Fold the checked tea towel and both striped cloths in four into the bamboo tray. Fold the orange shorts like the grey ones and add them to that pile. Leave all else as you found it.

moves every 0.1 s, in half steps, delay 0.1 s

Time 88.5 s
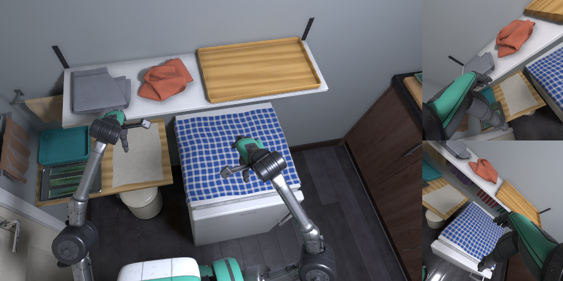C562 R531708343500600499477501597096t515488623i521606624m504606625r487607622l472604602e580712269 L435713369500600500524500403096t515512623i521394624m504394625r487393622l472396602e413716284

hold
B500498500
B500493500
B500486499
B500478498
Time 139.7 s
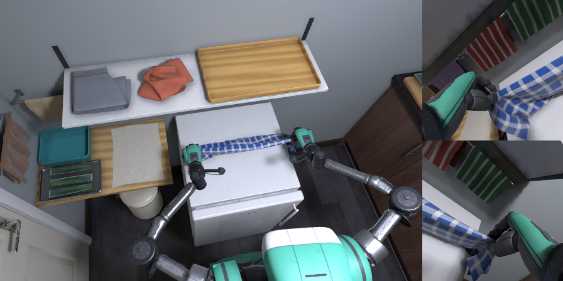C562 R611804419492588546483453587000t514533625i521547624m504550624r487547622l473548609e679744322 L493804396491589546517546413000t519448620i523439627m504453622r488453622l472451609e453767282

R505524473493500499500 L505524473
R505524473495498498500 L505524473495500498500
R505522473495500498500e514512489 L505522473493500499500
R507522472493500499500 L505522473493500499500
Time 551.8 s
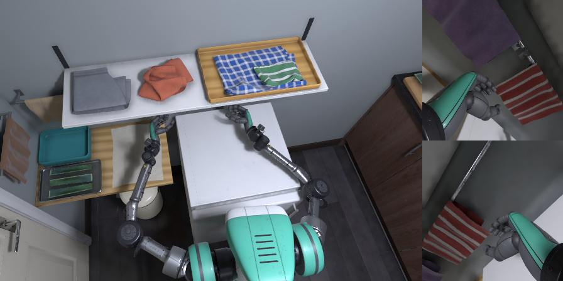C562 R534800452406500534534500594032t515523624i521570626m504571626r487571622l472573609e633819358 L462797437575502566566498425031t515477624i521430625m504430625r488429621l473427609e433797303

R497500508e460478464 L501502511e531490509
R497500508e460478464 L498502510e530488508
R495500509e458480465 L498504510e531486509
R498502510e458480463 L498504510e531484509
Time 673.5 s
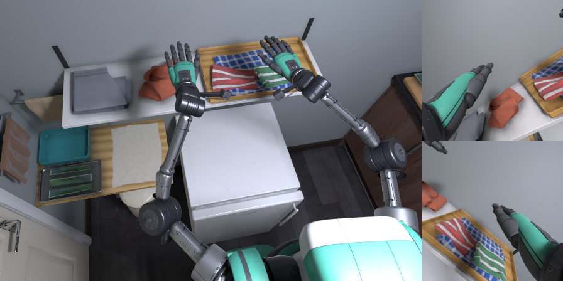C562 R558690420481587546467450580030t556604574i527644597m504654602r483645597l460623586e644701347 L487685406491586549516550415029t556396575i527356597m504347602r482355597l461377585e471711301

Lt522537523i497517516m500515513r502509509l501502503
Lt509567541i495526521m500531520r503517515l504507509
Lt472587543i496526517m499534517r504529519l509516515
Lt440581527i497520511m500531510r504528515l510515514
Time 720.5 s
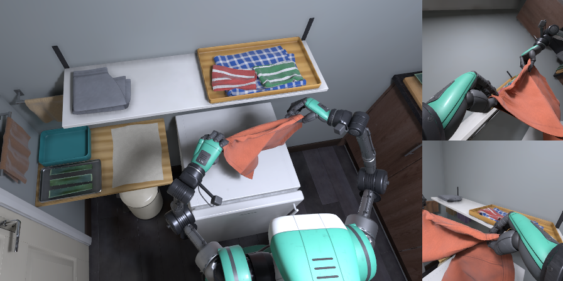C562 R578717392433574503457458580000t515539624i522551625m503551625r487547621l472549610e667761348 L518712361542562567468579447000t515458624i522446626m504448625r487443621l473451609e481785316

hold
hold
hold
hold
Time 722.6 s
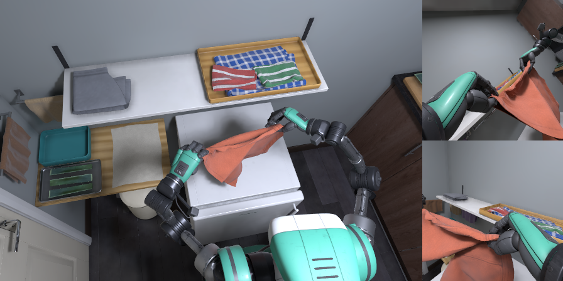C562 R561724386433574503456458579000t515539624i522551625m503551625r487547621l472549610e661762351 L502718354543561566467579448000t515458624i522446626m504448625r487443621l473451609e477791310

R481514493 L482512491
R483514493 L482512491
R485514492 L485514492499502503500e504510498
R485516492 L485514492
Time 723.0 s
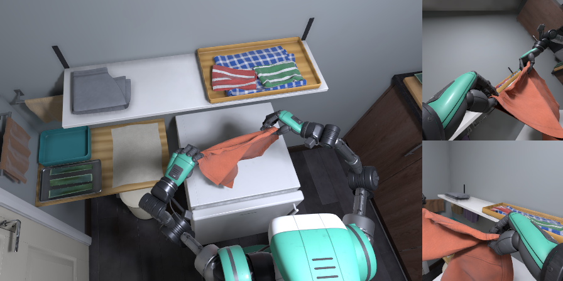C562 R557727384433574502456458579000t515539624i522551625m503551625r487547621l472549610e659764352 L498721352543561566467579448000t515458624i522446626m504448625r487443621l473451609e477793308

R485518492 L485514492
R483520493 L484516490
R483520493 L484520490
R485520492 L484520490
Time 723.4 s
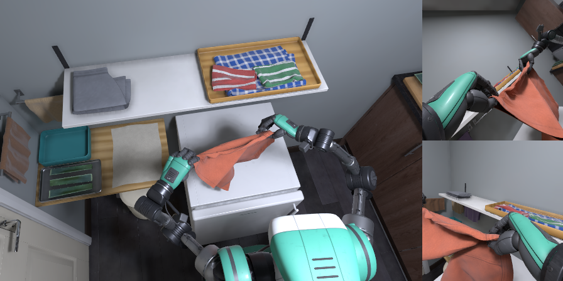C562 R554731383433574502456458579000t515539624i522551625m503551625r487547621l472549610e658766352 L494724350543562566466579448000t515458624i522446626m504448625r487443621l473451609e477795307

R485522492 L486520489500502500500e497520479
R486522494500498500500 L487520491e491522473
R486524494 L487522491e493522472
R486524494 L487524491e499520480
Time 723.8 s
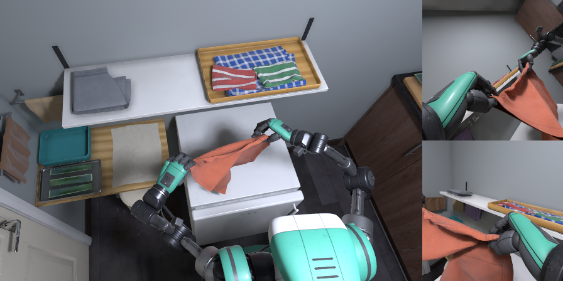C562 R550736381433574502455458579000t515539624i522551625m503551625r487547621l472549610e657768352 L491729348544562566466579449000t515458624i522446626m504448625r487443621l473451609e477799303

R488524493 L487522491
R489526492 L488524493
R490526494 L490524494
R491524495 L492522493500502500500
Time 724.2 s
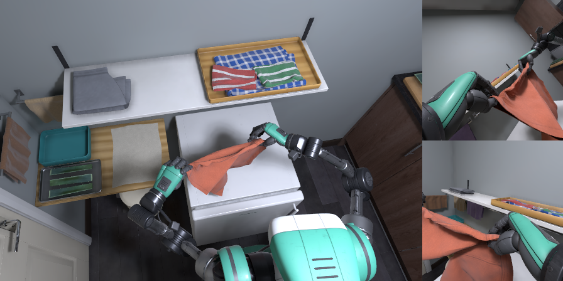C562 R548742380433574501455458578000t515539624i522551625m503551625r487547621l472549610e657771352 L488734347544562566466579449000t515458624i522446626m504448625r487443621l473451609e478804300

R491524495 L493522495
R494524496 L493522495
R496524497e507506497 L494524496e503520479
R499524498499498498500 L496522497e498520472
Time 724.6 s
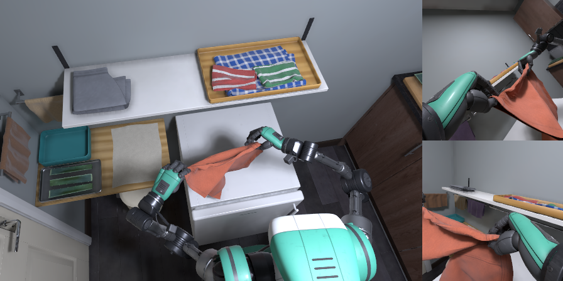C562 R546748379433574501455458578000t515539624i522551625m503551625r487547621l472549610e658774351 L487739345544561565465579449000t515458624i522446626m504448625r487443621l473451609e480808297

R499524498 L499520498e498518472
R500522500 L500520500
R499522503 L501520502498502501500
R501522506 L500520504
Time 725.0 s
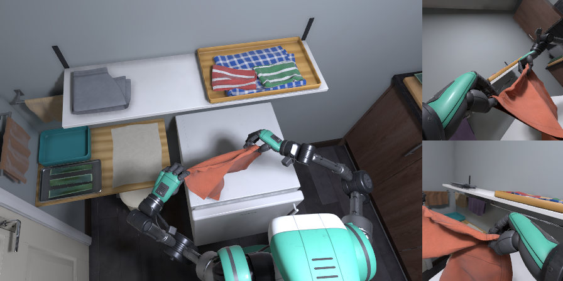C562 R545752379433575501454458578000t515539624i522551625m503551625r487547621l472549610e659776350 L486744345544562565465579449000t515458624i522446626m504448625r487443621l473451609e480811293

R500524509502498499500 L501520506498500501500
R500524509 L499520507
R500524509 L501518506
R500522513 L500520509
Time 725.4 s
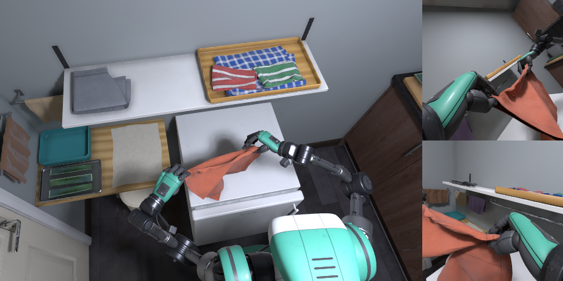C562 R545758380434575500453458577000t515539624i522551625m503551625r487547621l472549610e660779349 L486748347544562564465578449000t515458624i522446626m504448625r487443621l473451609e482814292

R501522515 L502520513
R501522515499498498500 L502520514498500501500
R502522517501498497500 L502518514
R500522518 L502518514
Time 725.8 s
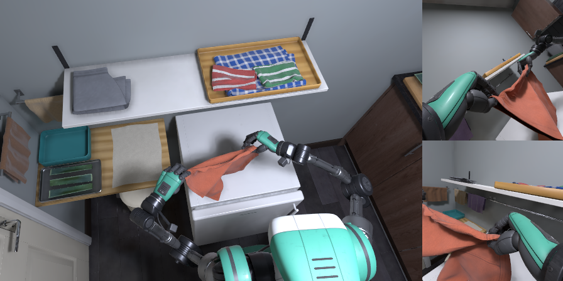C562 R545763383434575500452458577000t515539624i522551625m503551625r487547621l472549610e660781348 L487752349544563564464578448000t515458624i522446626m504448625r487443621l473451609e485816291

R501524520 L503520516
R503524521 L504520518499500503500
R504522522502498499500 L507518519
R505522524 L508518521
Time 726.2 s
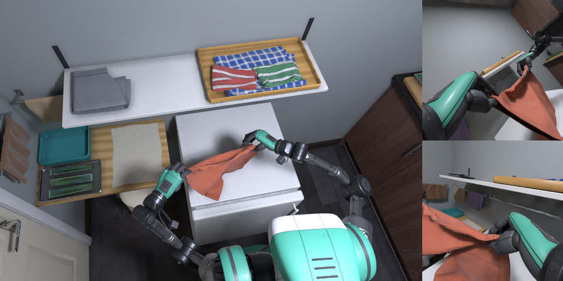C562 R545768387435576500452458577000t515539624i522551625m503551625r487547621l472549610e661783348 L487757353544563564464577448000t515458624i522446626m504448625r487443621l473451609e487818290

R504522522 L508518521
R504520522 L506516517498500501500
R504516518 L505514515
R504512513 L505510511
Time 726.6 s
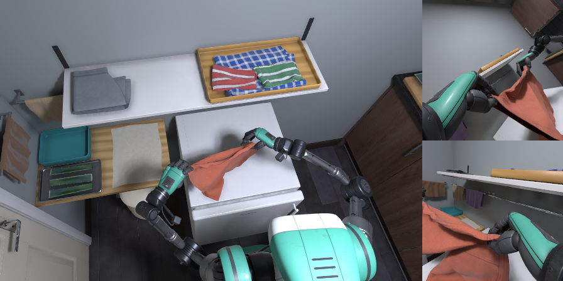C562 R546773392435576500451458576000t515539624i522551625m503551625r487547621l472549610e661785347 L489761357543564563463577447000t515458624i522446626m504448625r487443621l473451609e490820290

R503508507 L503506507
R502504504 L502502504
hold
R500500500499498498500
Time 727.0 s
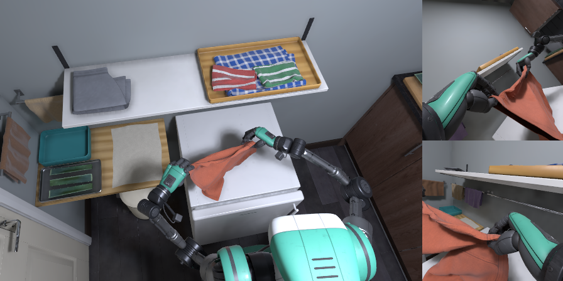C562 R547775395435576500451458576000t515539624i522551625m503551625r487547621l472549610e661785346 L490762359543564563463577447000t515458624i522446626m504448625r487443621l473451609e491821290

R500498500
R500498500500500500500
hold
hold
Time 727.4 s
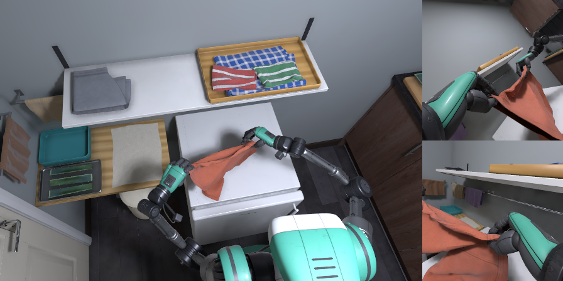C562 R547775395435576499450458576000t515539624i522551625m503551625r487547621l472549610e661785347 L490762359543564563463577447000t515458624i522446626m504448625r487443621l473451609e491821290

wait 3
R504500503 L503500501
R506504504 L506502504
R511508508 L511506508
R513510509 L512508512
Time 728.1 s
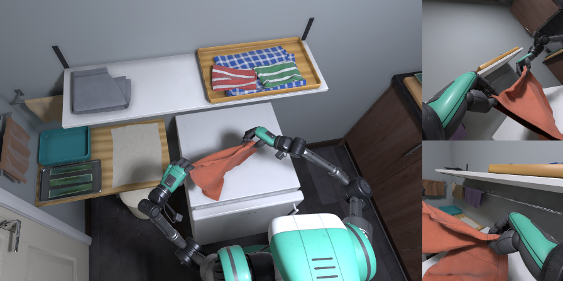C562 R547775395435576500450458576000t515539624i522551625m503551625r487547621l472549610e662785346 L490763359543564563463577447000t515458624i522446626m504448625r487443621l473451609e491821290

R516512515502500499500 L516512515
R519514515502498499500 L519514515
R519516517 L519514515498500501500
R519516517 L519512515
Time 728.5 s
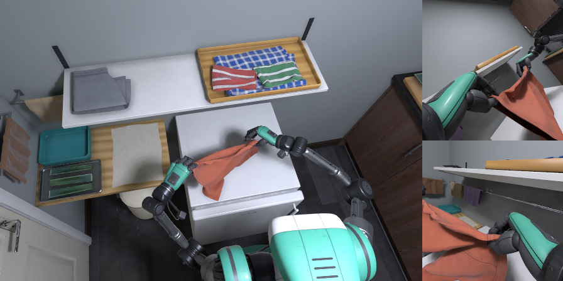C562 R550778398436576500450458575000t515539624i522551625m503551625r487547621l472549610e664786345 L493765362543564563463577447000t515458624i522446626m504448625r487443621l473451609e493822289

R518516518 L519512517
R518516518502500499500 L519514517e521508503
R519516517 L519514517
R519516517 L519514517
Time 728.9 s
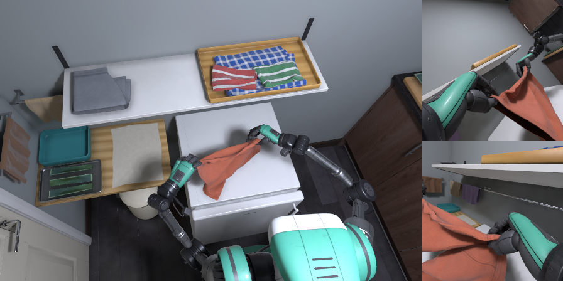C562 R554782402436576500449458575000t515539624i522551625m503551625r487547621l472549610e666787344 L497768366543565562463576447000t515458624i522446626m504448625r487443621l473451609e496824289

R518516518 L518514518498498501500
R518516518 L518514518
R518516518501498497500 L518514518
R518516518 L518514518e501506488
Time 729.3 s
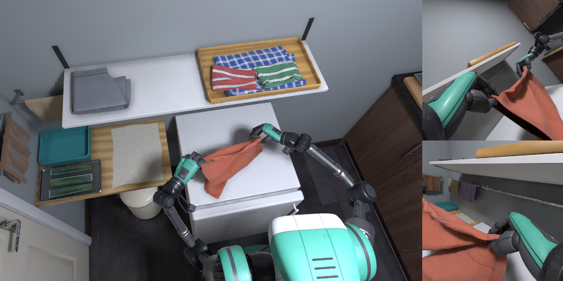C562 R558785406436577500449457575000t515539624i522551625m503551625r487547621l472549610e667788342 L501771370543566562463575446000t515458624i522446626m504448625r487443621l473451609e499825289

R516516519e508496498 L519514517e489504481
R516516519 L518514518e492504484
R516514519 L517512516500498500500
R518514518 L518512518
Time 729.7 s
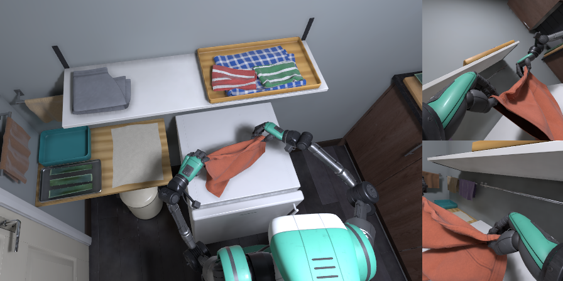C562 R561789410437577500448458574000t515539624i522551625m503551625r487547621l472549610e668787342 L505775374543566562463575446000t515458624i522446626m504448625r487443621l473451609e499826287

R519516520 L519514517
R517516521 L519514520498500501500
R517516521502500499500 L518512518
R514514520 L518512518e497502495
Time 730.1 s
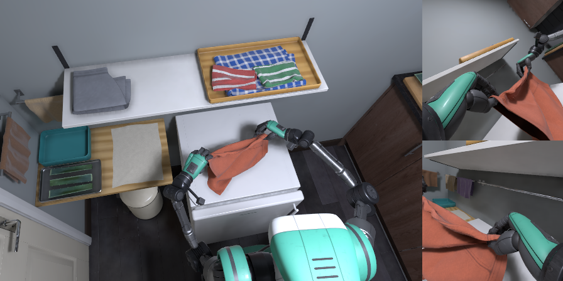C562 R565792414437577500448458574000t515539624i522551625m503551625r487547621l472549610e669788341 L509778378542566562463575445000t515458624i522446626m504448625r487443621l473451609e501827287

R512512516 L514512515500498500500e490500489
R511510513 L512510512e488500488
R510508511 L509506509
R506506508 L506504508
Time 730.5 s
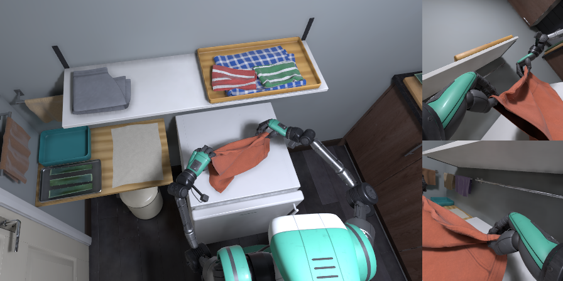C562 R568795418437578500448457574000t515539624i522551625m503551625r487547621l472549610e668789341 L512780381541567562463574444000t515458624i522446626m504448625r487443621l473451609e499827285

hold
hold
hold
hold
hold
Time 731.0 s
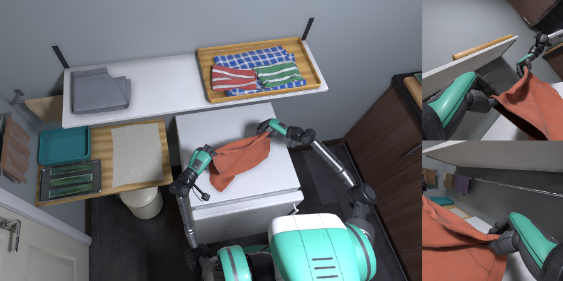C562 R569796419437578500448457574000t515539624i522551625m503551625r487547621l472549610e668790341 L513781382541567562463575444000t515458624i522446626m504448625r487443621l473451609e499827285

hold
R499500503500498500500 L499500503
R497500508 L499500507
R494502514 L497500512
R493502519 L496502515
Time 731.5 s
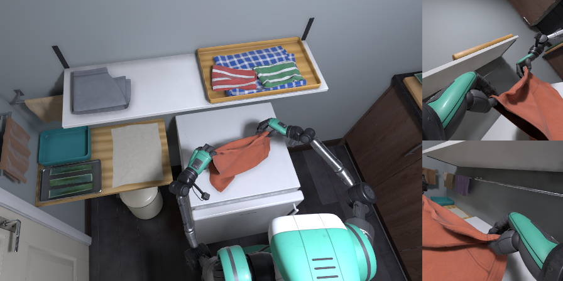C562 R568796420437578500447457574000t515539624i522551625m503551625r487547621l472549610e667790342 L513781383541567562463575444000t515458624i522446626m504448625r487443621l473451609e499826286

R490502525502498499500 L493504519498498501500
R490502529 L493504523
R488504530502498499500 L492504526
R488504530 L492504526501498502500
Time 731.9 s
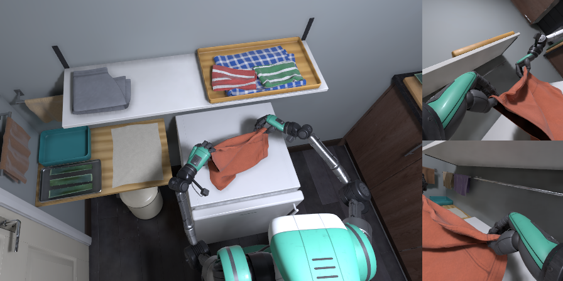C562 R566798426437578499446457573000t515539624i522551625m503551625r487547621l472549610e660790345 L511782389541567562464574443000t515458624i522446626m504448625r487443621l473451609e498825289

R488504530502498499500 L492502524
R487504528 L492502524498498501500
R487504528500498500500 L492502524498498501500
R488504530501498502500 L493502523
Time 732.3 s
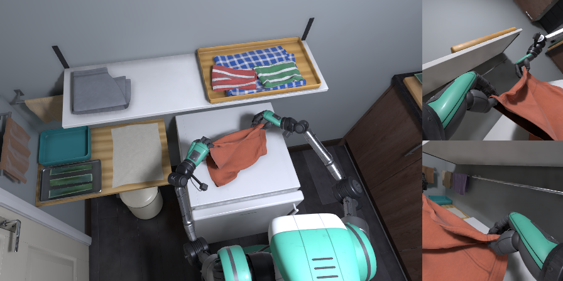C562 R563799431437578499445457572000t515539624i522551625m503551625r487547621l472549610e655789348 L510783393540568562464573442000t515458624i522446626m504448625r487443621l473451609e498824291

R491504527503498501500 L494504520500498500500
R493502521502498499500 L495502518
R494500516 L495500513
R495500509 L497500508
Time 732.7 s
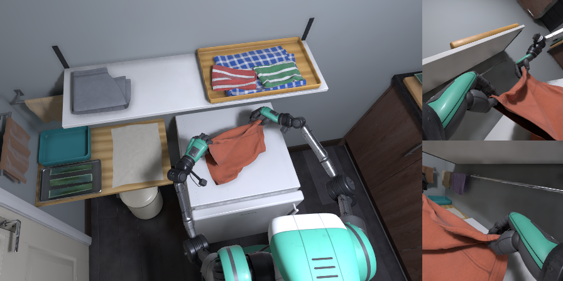C562 R561799437437578498444456570000t515539624i522551625m503551625r487547621l472549610e648788350 L508783398539568562464573442000t515458624i522446626m504448625r487443621l473451609e497822294

R498500505
L500498500
hold
hold
hold
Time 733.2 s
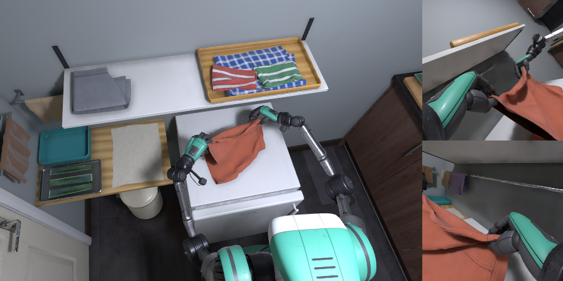C562 R561800438437578498444456570000t515539624i522551625m503551625r487547621l472549610e646787351 L508784399539568562464573442000t515458624i522446626m504448625r487443621l473451609e497822295

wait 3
R501500502 L500500504
R502502504503500501500 L498500510
R502502508503502501500 L496500515
R501506511501502502500 L495500518
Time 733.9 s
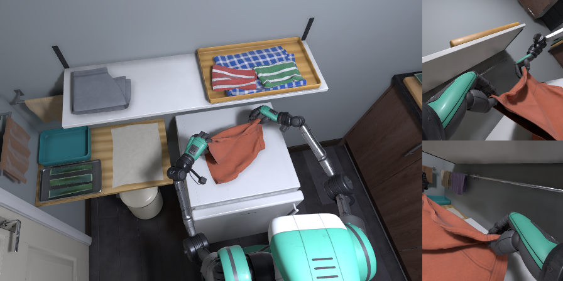C562 R561800438437578499444456570000t515539624i522551625m503551625r487547621l472549610e645787351 L508784400539568562464573442000t515458624i522446626m504448625r487443621l473451609e497821295

R501506515504502503500 L495502522501502502500
R501508515504504503500 L495504527501504502500
R502508514504504503500 L493504528
R504508513504504503500 L493504528500502500500
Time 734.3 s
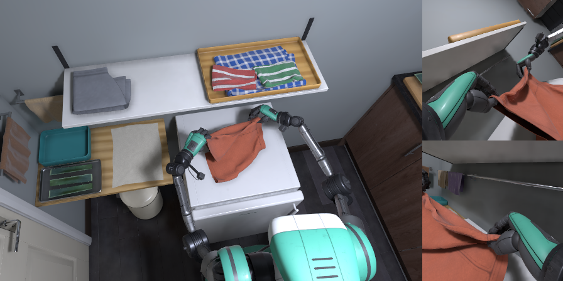C562 R561802442436577502446453570000t515539624i522551625m503551625r487547621l472549610e643788351 L507784405540568562463573443000t515458624i522446626m504448625r487443621l473451609e497819299

R504510513504504503500 L495506527500502500500
R502510514504504503500 L495506527500502500500
R502510513504504503500 L494508525500502500500
R503510510504504503500 L496506524500502500500
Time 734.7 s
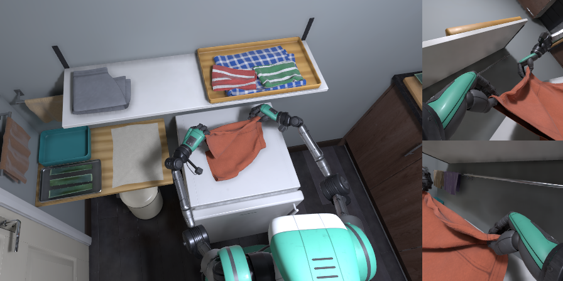C562 R562804445434575506449451571000t515539624i522551625m503551625r487547621l472549610e642789351 L505786411541568561462573443000t515458624i522446626m504448625r487443621l473451609e496816303

R503512510503504501500 L495510522500502500500
R503512510503504501500 L495510522500502500500
R503512510504504503500 L495512522500502500500
R503514510504504503500 L495514522500502500500
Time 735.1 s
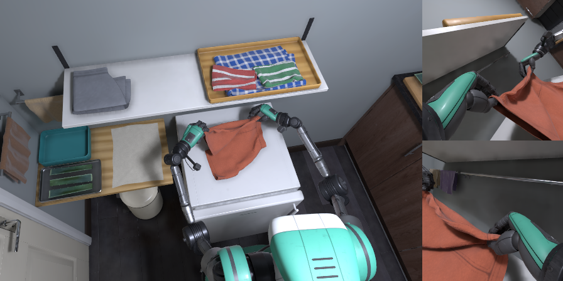C562 R562807447434574509452448571000t515539624i522551625m503551625r487547621l472549610e640790350 L504788417542568560461573444000t515458624i522446626m504448625r487443621l473451609e496813307

R503514507503504501500 L497516521500502500500
R503514507503504501500 L496518520500502500500
R503514505503504501500 L497516517
R502510504503504501500 L498514514
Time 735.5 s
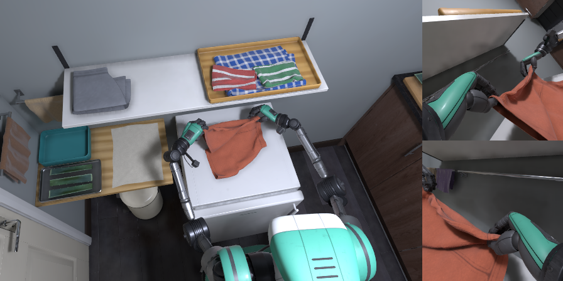C562 R563810449433573512455447571000t515539624i522551625m503551625r487547621l472549610e639791350 L504792420543568559460573445000t515458624i522446626m504448625r487443621l473451609e497811309

R501506502 L498508510
R501504502501502502500 L498506505501502502500
L499504503
L500502500500500500500
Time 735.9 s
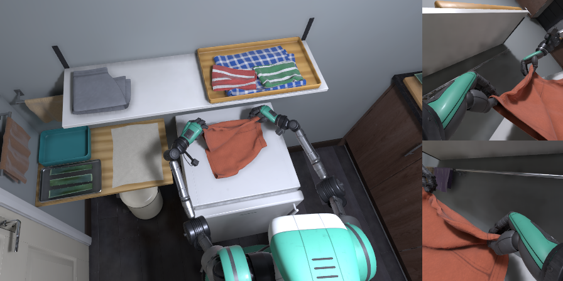C562 R563811450433573514456446572000t515539624i522551625m503551625r487547621l472549610e638793350 L503794423543568559459573445000t515458624i522446626m504448625r487443621l473451609e497810310

hold
hold
L501498497
R502500499 L503498492
R503500496503502501500 L503498488500502500500
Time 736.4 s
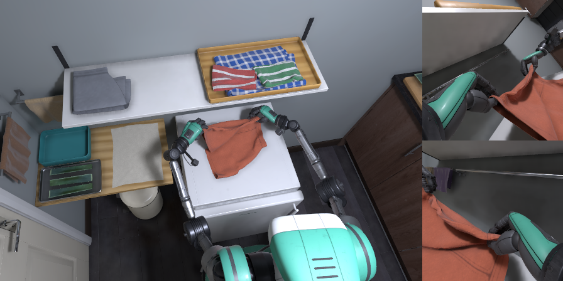C562 R563811450433573514456446572000t515539624i522551625m503551625r487547621l472549610e638793349 L503794422543568559460573445000t515458624i522446626m504448625r487443621l473451609e497810310

L506498484
R504500494503502501500 L508498480500502500500
R504498494503502501500 L509500478498502501500
R505500491503502501500 L508500476498502501500
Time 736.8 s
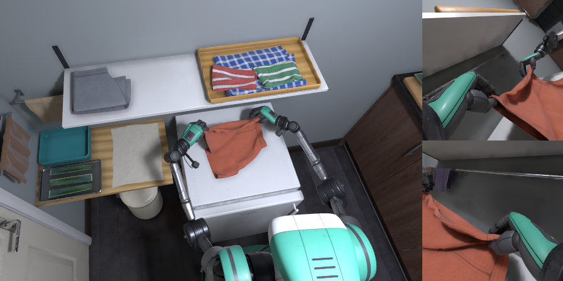C562 R563812449433572516457444571000t515539624i522551625m503551625r487547621l472549610e640794349 L505794419544568559459573445000t515458624i522446626m504448625r487443621l473451609e497812308

R503500492503502501500 L510500475
R503500492503502501500e520504495 L510500475500502500500
R504500489503502501500e520504495 L510500475500504500500
R504502489503502501500 L510500475
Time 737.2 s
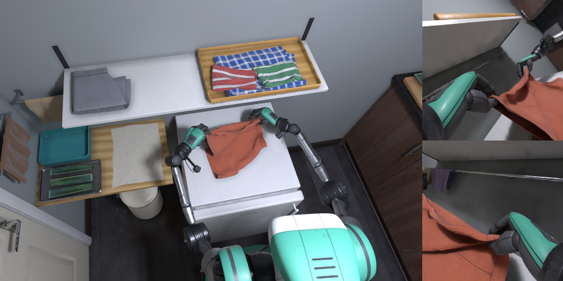C562 R564812448432571519459443571000t515539624i522551625m503551625r487547621l472549610e643796347 L507794414544569558458572445000t515458624i522446626m504448625r487443621l473451609e497815305

R504502489503502501500 L511500472498502501500e508514485
R506502488503504501500 L511504472498502501500
R505502487504504500500 L512504474498504501500
R505504487 L513506472498504501500
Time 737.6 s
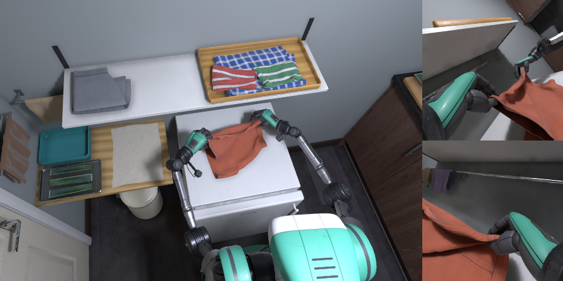C562 R565812445432570521461441570000t515539624i522551625m503551625r487547621l472549610e647798345 L509795409545570556457572446000t515458624i522446626m504448625r487443621l473451609e498818301

R505504487504502500500 L512508470498502501500
R506506484504504500500 L512510470498502501500
R506508484504504500500 L512512470498502501500
R506506484504502503500 L514514469498504501500
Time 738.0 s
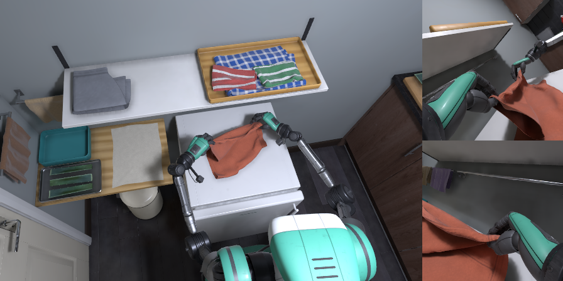C562 R566814443433570525462439569000t515539624i522551625m503551625r487547621l472549610e651800343 L512797403545571555455571446000t515458624i522446626m504448625r487443621l473451609e499821297

R507510481504502503500 L515516471496504502500
R505508482503504501500 L513518472
R505508482504504500500 L511520472499502503500
R506508484504502500500 L511518472499502503500
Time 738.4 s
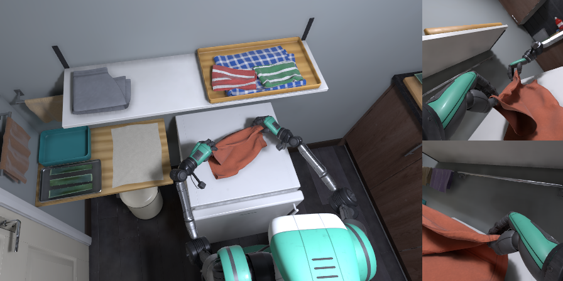C562 R567815439433568529465437569000t515539624i522551625m503551625r487547621l472549610e655802340 L515800397545572553453569445000t515458624i522446626m504448625r487443621l473451609e500824291

R506510484503502501500 L512518474498502501500
R505508487503504501500 L511520477498504501500
R504510485504504500500 L510520480498504501500
R504510485 L508520480496502502500
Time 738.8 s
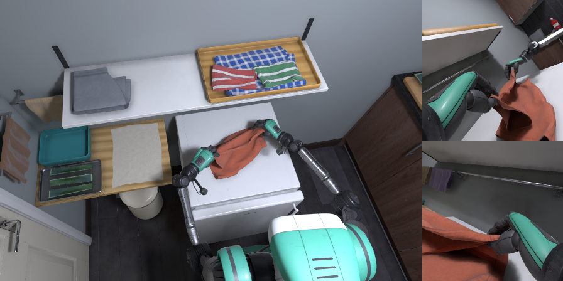C562 R568817436433567532466435568000t515539624i522551625m503551625r487547621l472549610e658804338 L517804391545573551452569446000t515458624i522446626m504448625r487443621l473451609e501827286

R504510485504502500500 L508522480496502502500
R503510488504502500500 L508524480
R503510488504504503500 L508526480499502503500
R505512487503504501500 L507526483498502501500
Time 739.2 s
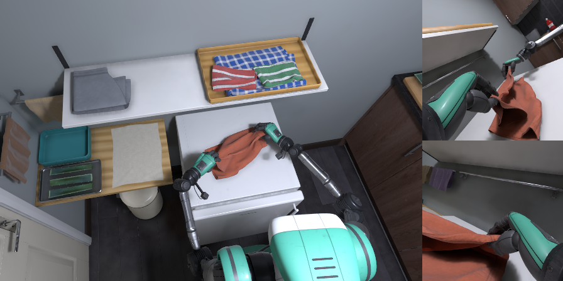C562 R569819434434566535468432566000t515539624i522551625m503551625r487547621l472549610e660806335 L519809387545574549450567445000t515458624i522446626m504448625r487443621l473451609e502829281

R505512487504502500500 L507528483498504501500
R504510489504502500500 L507528483
R504512489503504501500 L508530485498502501500
R503512488503504501500 L506532486499502503500
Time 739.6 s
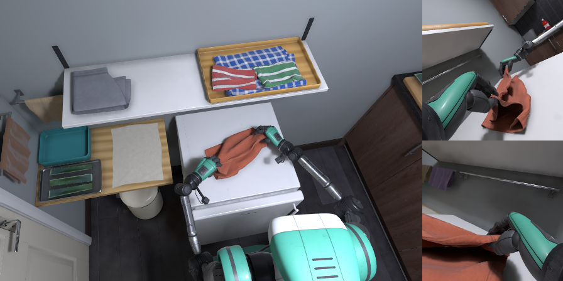C562 R570822431434565539470430565000t515539624i522551625m503551625r487547621l472549610e662808332 L521815384546575548448566446000t515458624i522446626m504448625r487443621l473451609e503830277

R504514489504504500500 L506532486499502503500
R503510492 L506528488498502501500
R503510492503502501500 L505524491498502501500
R502506495 L502518495498502501500
